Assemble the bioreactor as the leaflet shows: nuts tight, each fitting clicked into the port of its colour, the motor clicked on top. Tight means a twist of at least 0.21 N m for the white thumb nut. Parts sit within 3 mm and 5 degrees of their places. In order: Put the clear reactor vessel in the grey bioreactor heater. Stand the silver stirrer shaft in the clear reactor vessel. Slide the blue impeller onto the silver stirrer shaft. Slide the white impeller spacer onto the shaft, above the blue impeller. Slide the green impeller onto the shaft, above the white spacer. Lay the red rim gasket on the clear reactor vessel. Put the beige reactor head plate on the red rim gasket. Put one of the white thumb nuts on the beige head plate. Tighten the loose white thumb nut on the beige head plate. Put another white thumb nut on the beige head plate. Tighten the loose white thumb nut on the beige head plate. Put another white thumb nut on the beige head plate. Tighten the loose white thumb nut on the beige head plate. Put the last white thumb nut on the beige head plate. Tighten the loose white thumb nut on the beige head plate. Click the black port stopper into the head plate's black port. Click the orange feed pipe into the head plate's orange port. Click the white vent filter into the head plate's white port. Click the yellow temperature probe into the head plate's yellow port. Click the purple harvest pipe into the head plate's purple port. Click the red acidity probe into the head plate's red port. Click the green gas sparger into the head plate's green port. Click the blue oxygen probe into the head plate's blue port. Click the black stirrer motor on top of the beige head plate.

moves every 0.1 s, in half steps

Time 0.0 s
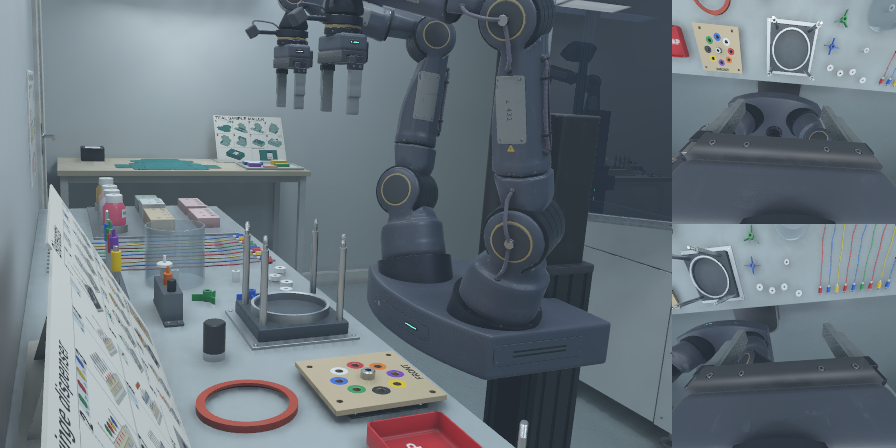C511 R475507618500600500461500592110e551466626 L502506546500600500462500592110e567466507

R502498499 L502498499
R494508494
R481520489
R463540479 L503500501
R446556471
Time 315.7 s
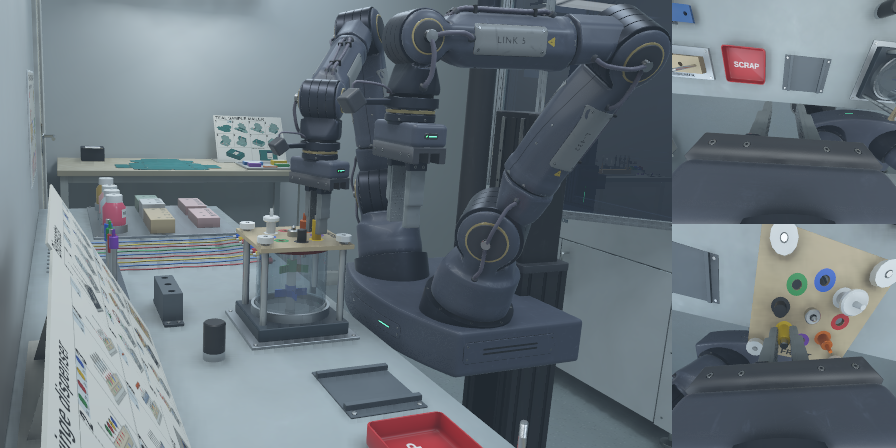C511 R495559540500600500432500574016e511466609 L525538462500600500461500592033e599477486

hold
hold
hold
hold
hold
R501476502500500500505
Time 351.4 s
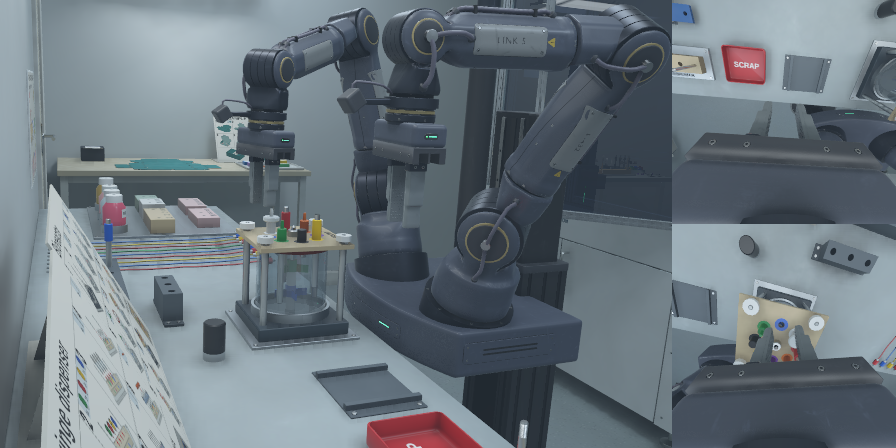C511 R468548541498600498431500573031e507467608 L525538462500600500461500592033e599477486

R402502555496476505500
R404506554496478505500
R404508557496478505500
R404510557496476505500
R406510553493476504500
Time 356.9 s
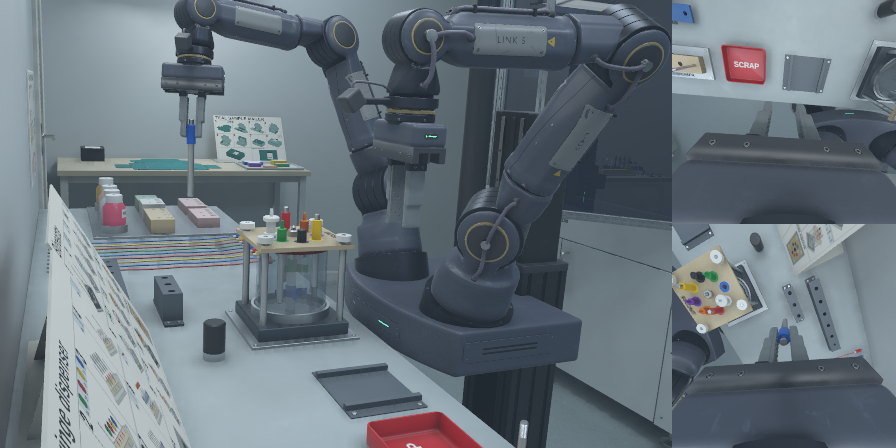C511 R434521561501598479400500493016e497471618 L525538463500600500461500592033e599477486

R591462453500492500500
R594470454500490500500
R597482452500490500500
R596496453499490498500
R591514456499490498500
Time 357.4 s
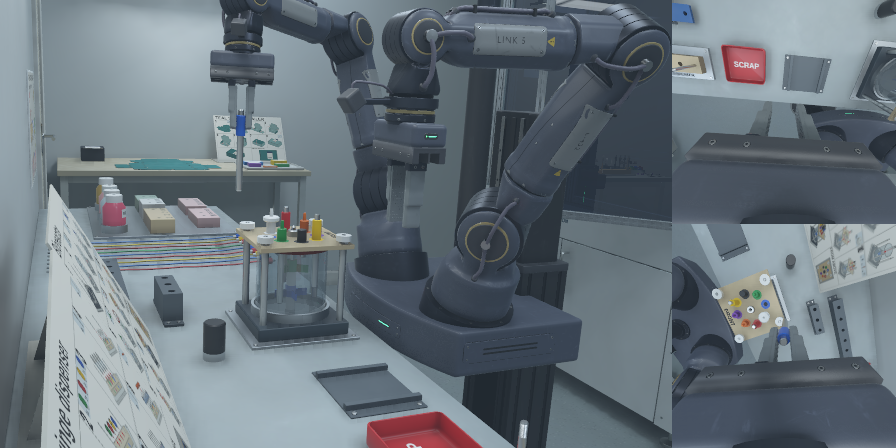C511 R461516546503598479401500484016e505468621 L524538462500600500461500592033e599477486

R587530458500490500500
R566550470500492500500
R542564480499494498500
R521556491499496498500
R507538500
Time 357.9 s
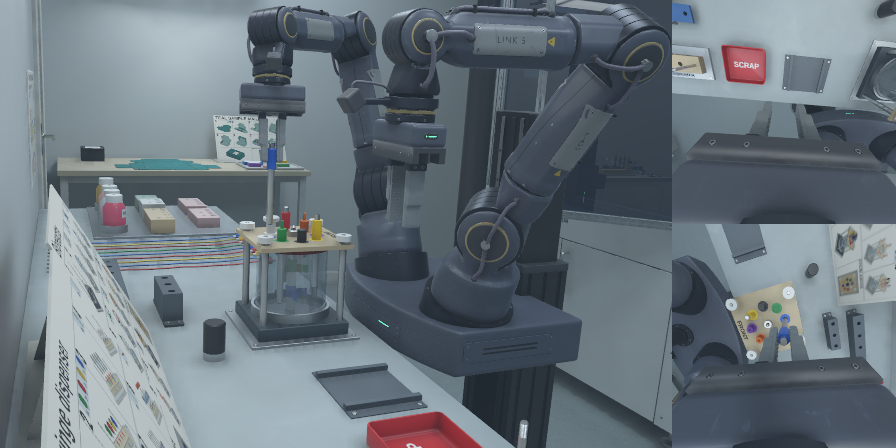C511 R474529540505598480402500478016e507468621 L524538462500600500461500592033e599477486

R502518503
hold
R501498502
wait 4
R500498504
hold
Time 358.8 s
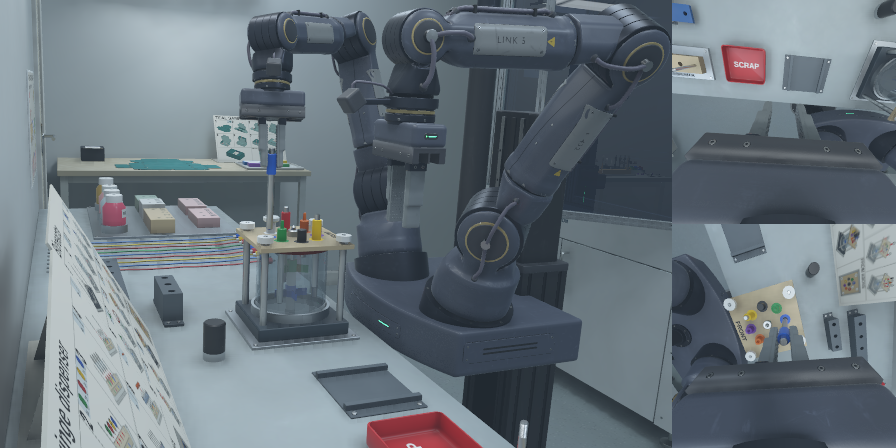C511 R474531540505598480402500478016e507468621 L524538462500600500461500592033e599477486

hold
R501500502
hold
R501502502
R501504502
R501506502
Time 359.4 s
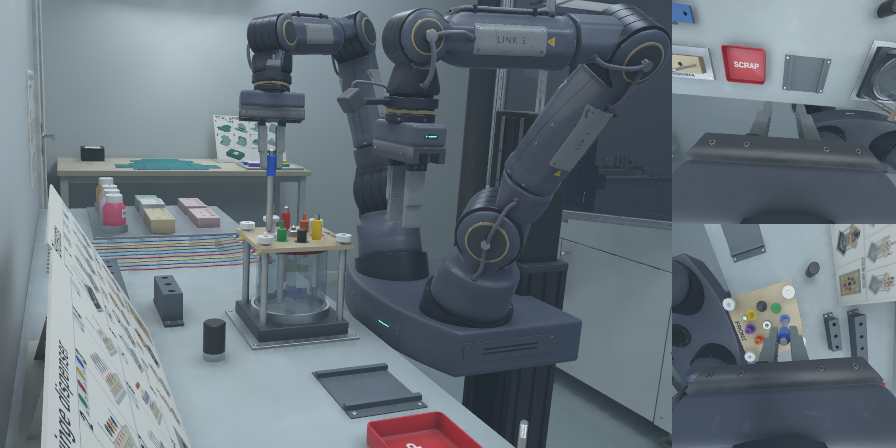C511 R474532540505598480402500478016e507468621 L524538462500600500461500592033e599477486

R501508502
R502508503
R502508503
R501508502
R501508502
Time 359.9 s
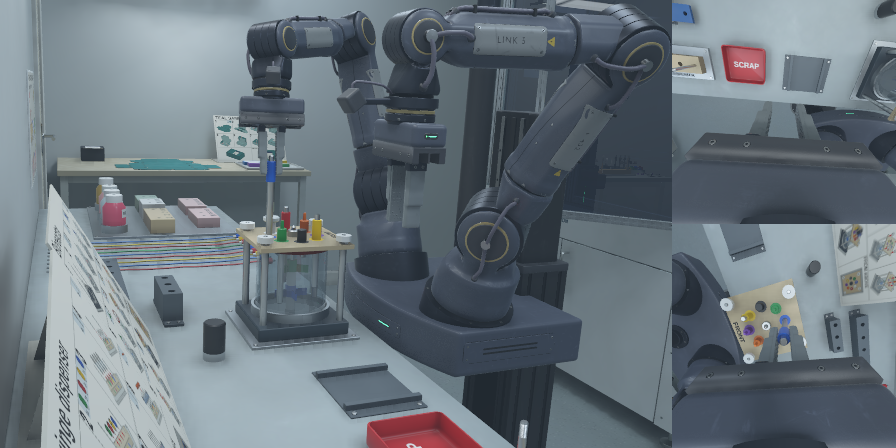C511 R474534540505598480402500478016e506468621 L524538462500600500461500592033e599477486

R501508502
R502506503
R502504503
hold
hold
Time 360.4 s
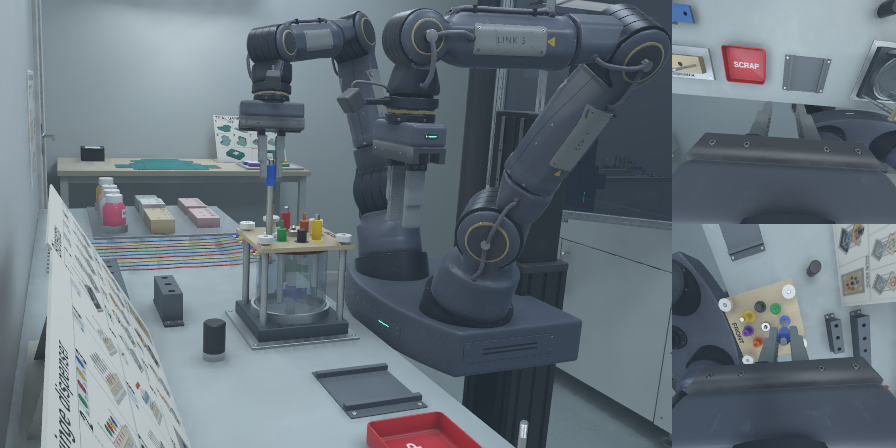C511 R474536540505598479402500478016e506468621 L524538462500600500461500592033e599477486

R501518502
R501540502
R501558502
R501566502
R502568503
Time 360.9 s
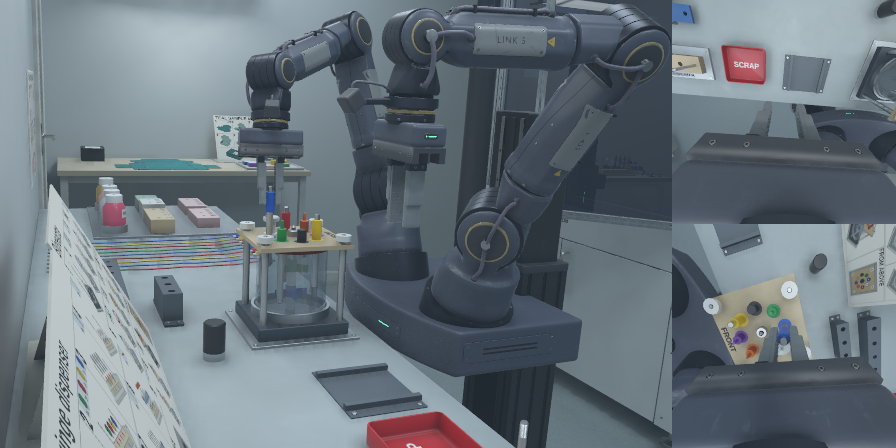C511 R474549540505598480402500478016e504468619 L524538462500600500461500592033e599477486

R502564503
R502548503
R501530502
R501516502
R501510502
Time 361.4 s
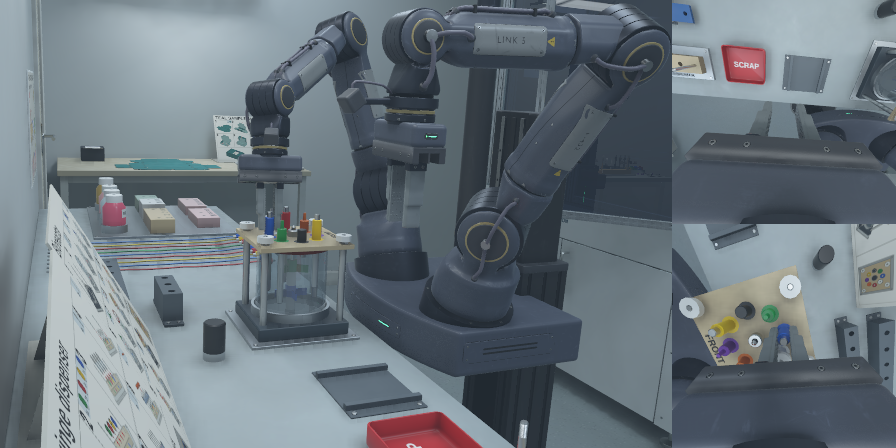C511 R474559540505598479402500478016e502469616 L524538462500600500461500592033e599477486

hold
R501506502
hold
hold
R501504502
R501502502
R501500502
R502498503
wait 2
R501496502500498500514
R501496502500498500510
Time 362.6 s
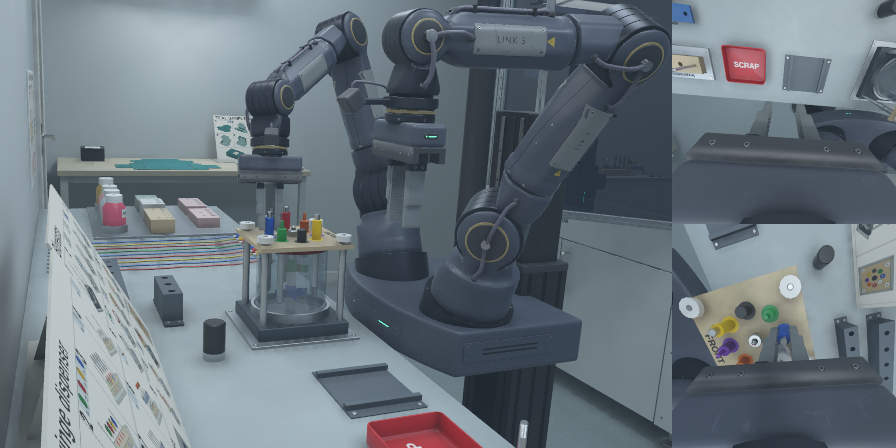C511 R474559540505598480402500478016e502469616 L524538462500600500461500592033e599477486

hold
hold
R502498503
hold
hold
hold
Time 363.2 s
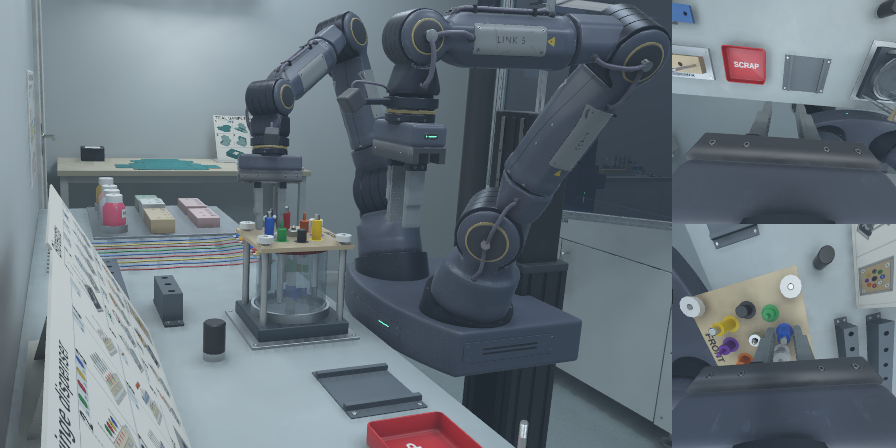C511 R474559540505598480403500477026e502469616 L524538462500600500461500592033e599477486

R501478502 L486508511500504500518
R501458502 L469518522500508500500
R501448502 L446528535500512500500
R500452507500504500500 L431536544500514500500
R496464527503512501500 L424542549500516500500
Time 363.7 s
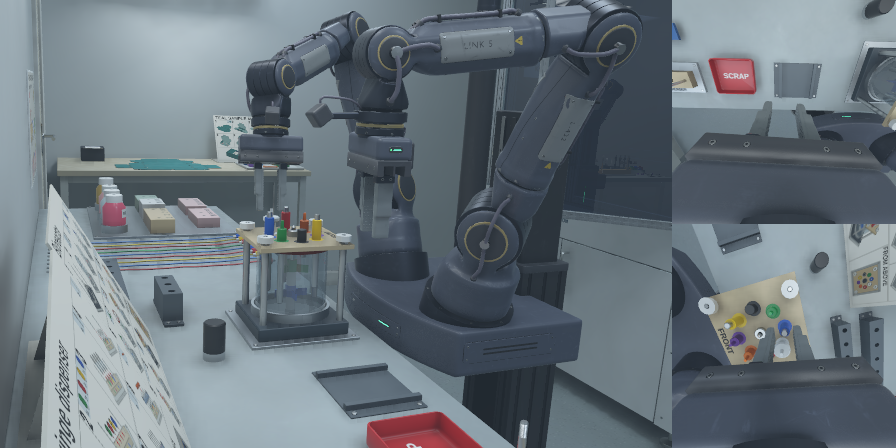C511 R474549540504598480402500479026e504468619 L514544469501600500469500595033e587472489

R491474546503522501500 L423544550499518503500
R489480561506530501500 L423544550499518503500
R489480571506536501500 L422544552501518502500
R485482574506538498500 L423544550500518500500
R485482574506538498500 L424544549498518501500
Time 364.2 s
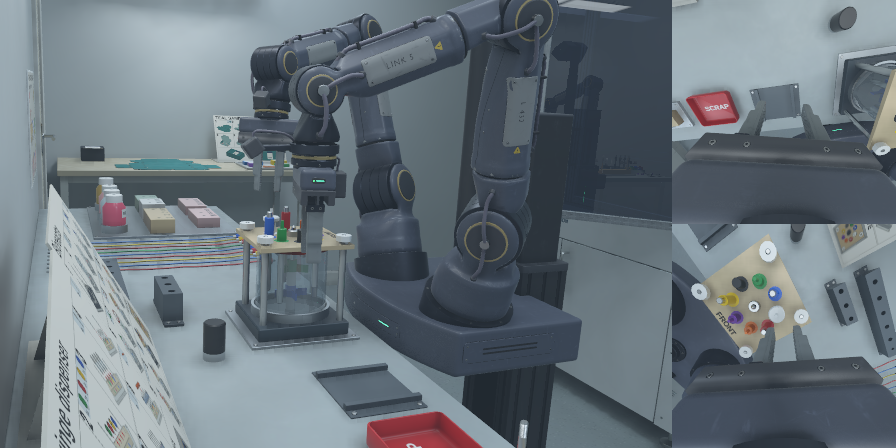C511 R470543556499599483400500507026e512468630 L492557482501600500485500599051e561467499

R487484572507536500500 L423546547499516503500
R490482573507536500500 L425546546501516502500
R488482574506536498500 L423548547501518502500
R485484574505536497500 L423550547501518502500
R487486572505538497500 L426550547499516503500e418530531
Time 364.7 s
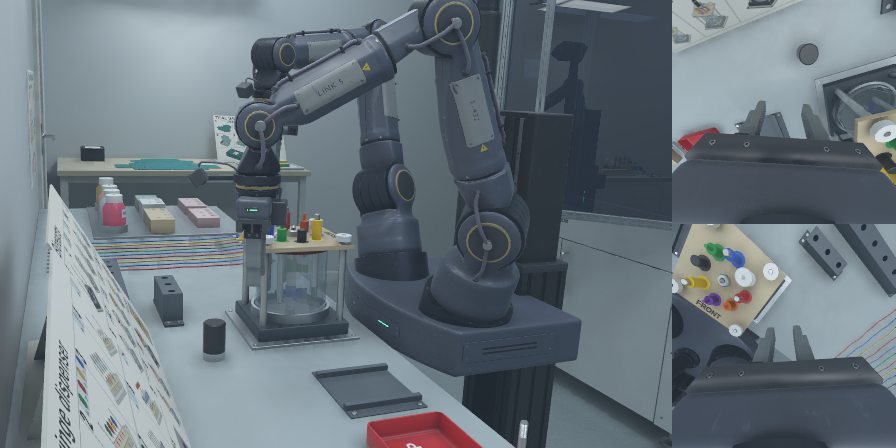C511 R466539576496599489408500540026e520470640 L471570495501600500501500600051e537471507

R488486574506538498500 L428552546499516503500e420536530
R490488573506536498500 L436552541501514502500e429538522
R490490573505538497500 L450552530501512502500
R488496574505538497500 L471542518
R488500574505536497500 L490528506
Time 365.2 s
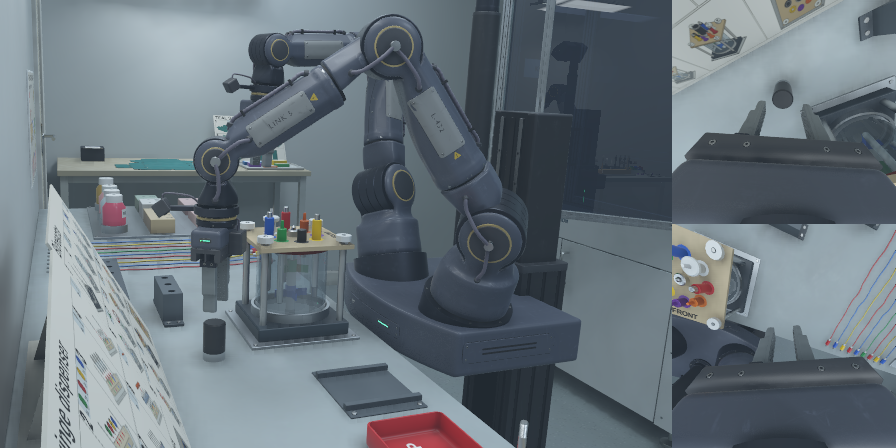C511 R462537596496600495428500570026e527472646 L456584504501600500512500599051e520480512

R488502574504536495500 L498514501
R489502571504536495500e510504508
R491502568504536495500
R493502559502532496500
R494502546503524498500
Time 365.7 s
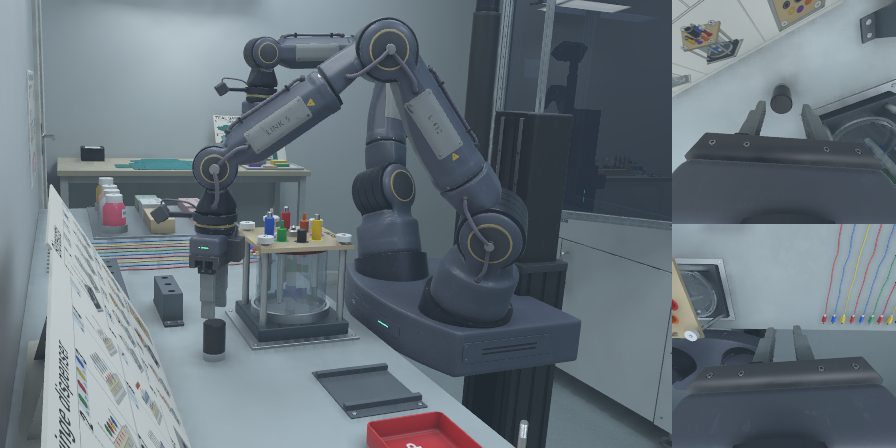C511 R459538615499600499455501589026e531472648 L456586504500600500512500599051e518481512

R498500530502514499500
R501500513502506499500
hold
hold
R502498499
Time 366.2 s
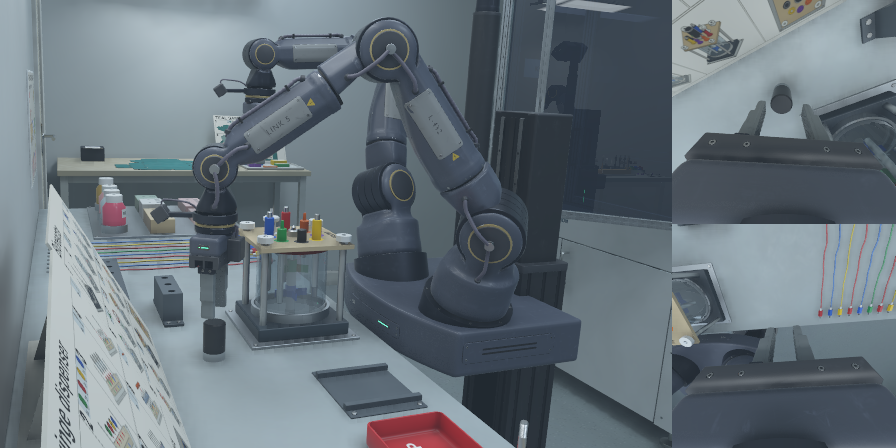C511 R458538619500600500461500592026e531472647 L456586504500600500512500599051e518481512

R502498499 L503502501
L503512498500502500500
L505524492
L503534493
L503538498
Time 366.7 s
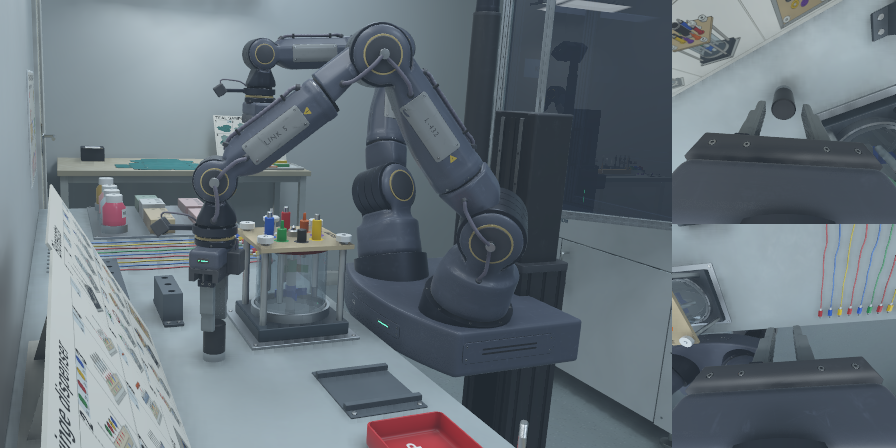C511 R458538619500600500461500592026e531472647 L456591503500600500513500599051e516483512

L503534501
L503526501
L502514499
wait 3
L503498501500500500460
L503498501500500500460
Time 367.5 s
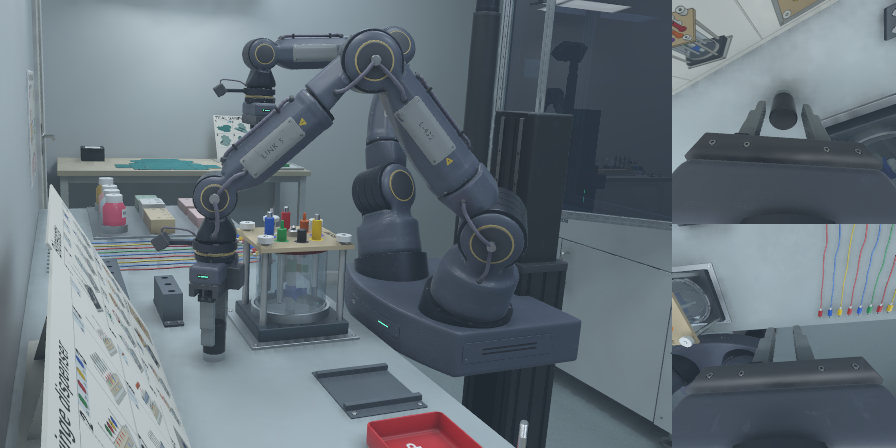C511 R458538619500600500461500592026e531472647 L456597503500600500513500599051e513485512

L502498499500500500460
hold
L502500499500500500460
L503500501500500500464
hold
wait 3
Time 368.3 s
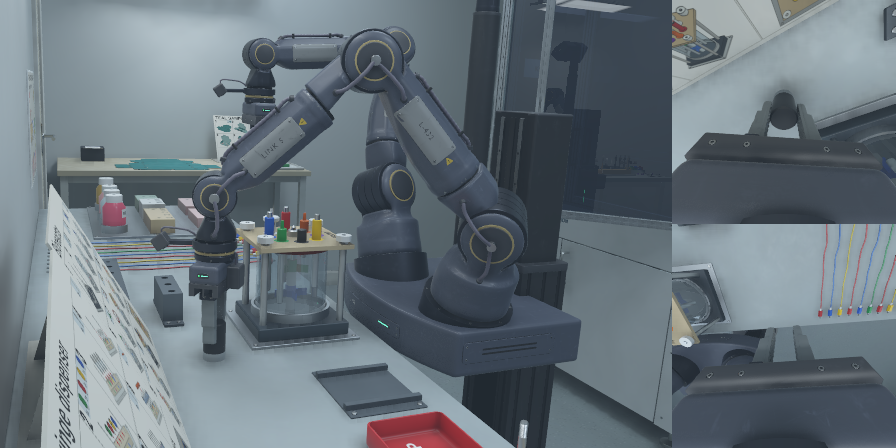C511 R458538619500600500461500592026e531472647 L456597503500600500513500599035e513485512

hold
hold
L503478501
L503454501
L506424506501502502500
L512402511501506502500
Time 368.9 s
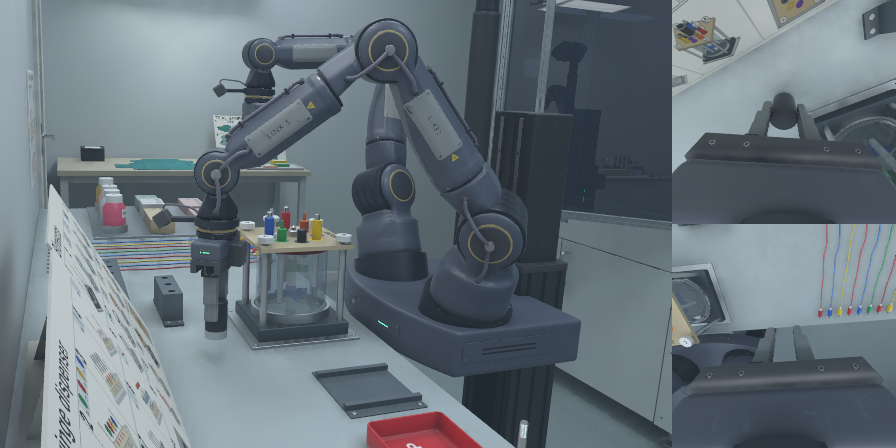C511 R458538619500600500461500592026e531472647 L457585504500600500514500599035e518481512

L515392516500510500500
L516390521499510498500e555466508
L517392522499510498500e553470509
L519394526500512500500e550474504
L522396531500512500500
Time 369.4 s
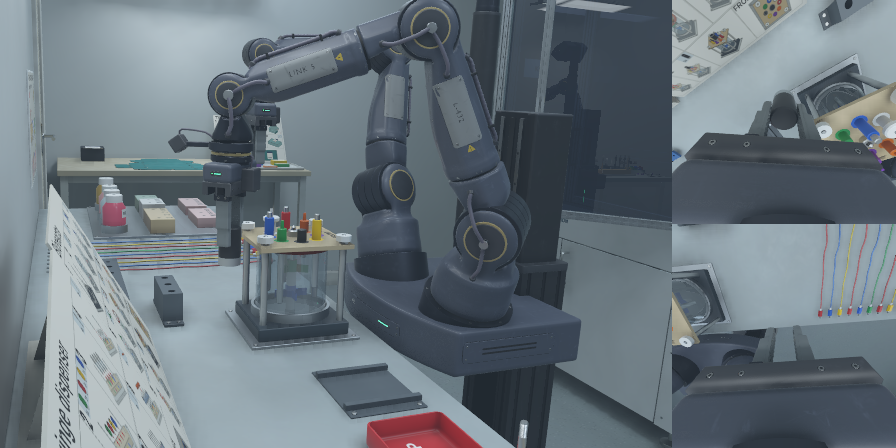C511 R458538619500600500461500592026e531472647 L461559510500600500523500597035e534472512

L525402536500512500500
L532406546500514500500
L540418555502514499500
L549438569502514499500
L555462579500514500500
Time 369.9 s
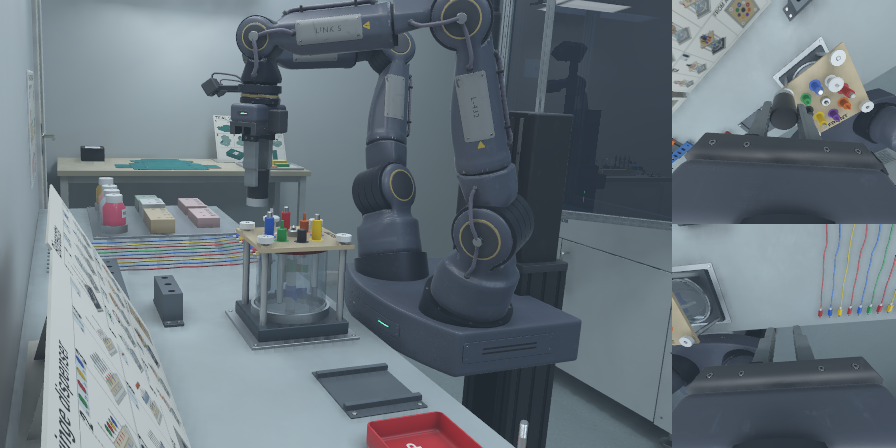C511 R458538619500600500461500592026e531472647 L470537523500600500535500594035e547467512

L561484587500514500500
L559506585500512500500
L550530570500510500500
L537544554502508499500
L521544529502506499500
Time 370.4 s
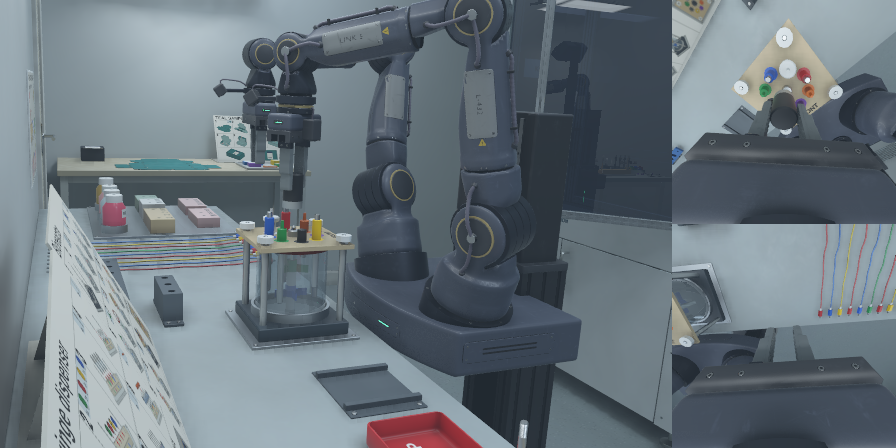C511 R458538619500600500461500592026e531472647 L484542545500600500545500589035e554465514

L509534511
L504518500
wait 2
L502498499
hold
L502502499
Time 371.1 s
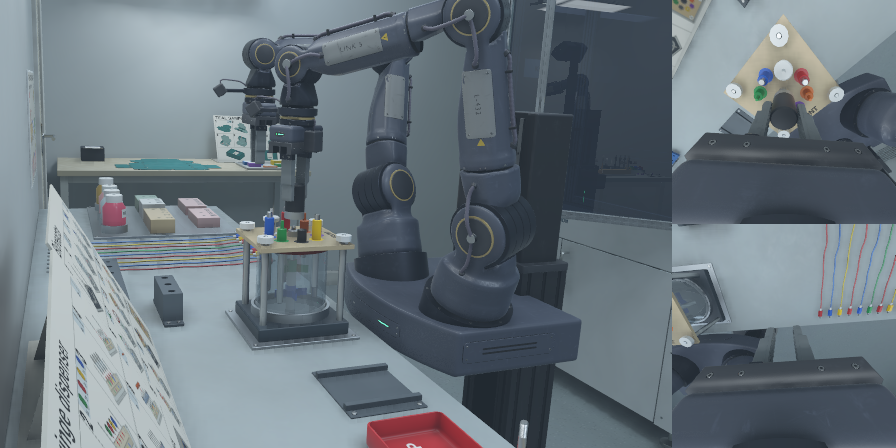C511 R458538619500600500461500592026e531472647 L484545545500600500546500589035e553466515

L501506497
L503510498
L503510498
L503508501
L502508499
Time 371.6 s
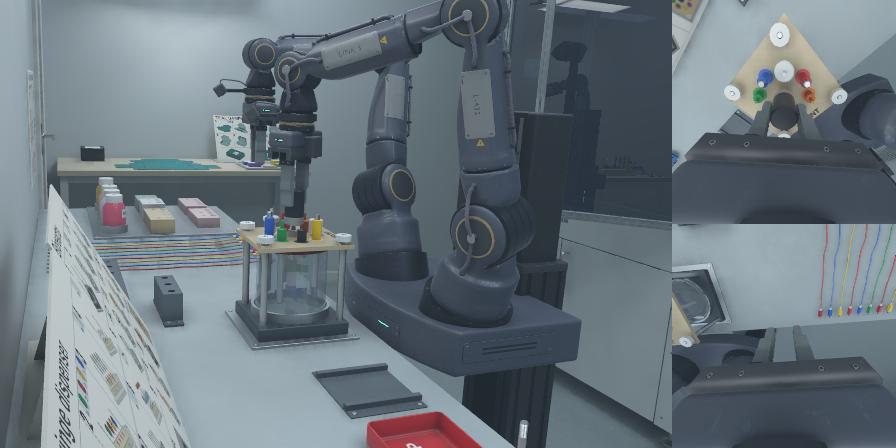C511 R458538619500600500461500592026e531472647 L484548545500600500546500589035e552466515

L502510499
L503510498
L504508500e501500509
L503508501
L503508501
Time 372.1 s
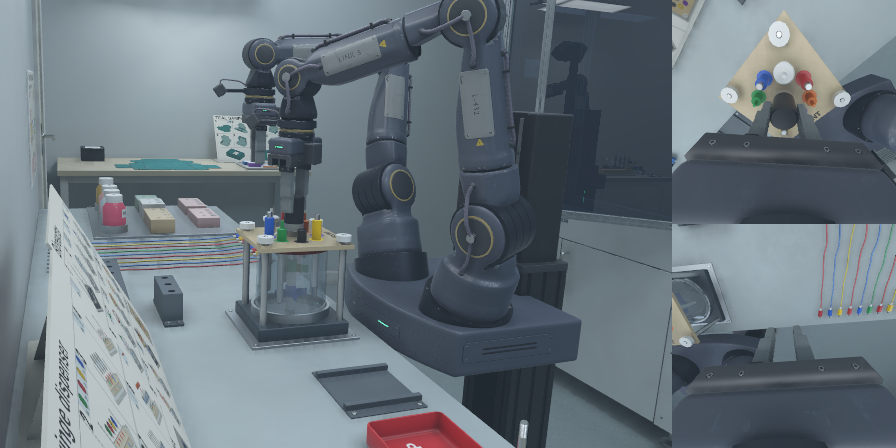C511 R458538619500600500461500592026e531472647 L484551545500600500546500589035e552466517

L503508498
L503510498
L502510499
L502508499
L502506499
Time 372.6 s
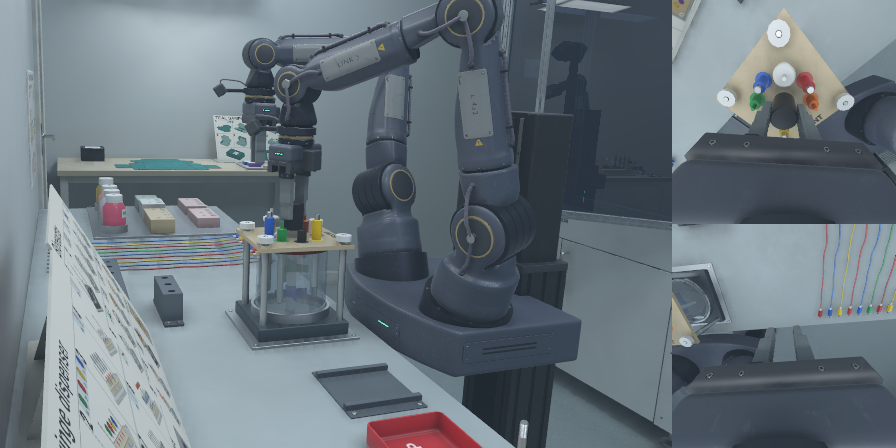C511 R458538619500600500461500592026e531472647 L484554545500600500546500589035e551466517

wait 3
L502500499
L502498499
hold
hold
L502498499500500500514
L502498499500500500511
hold
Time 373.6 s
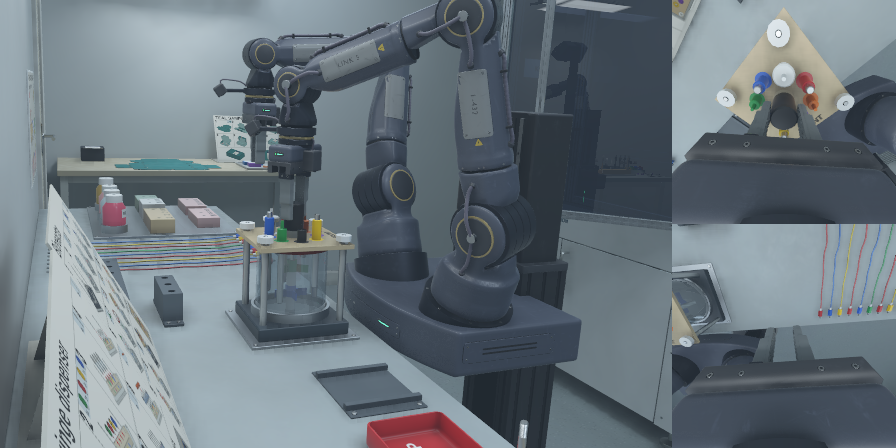C511 R458538619500600500461500592026e531472647 L484554545500600500546500589043e551466517

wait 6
L503500498
hold
hold
L503498498
hold
hold
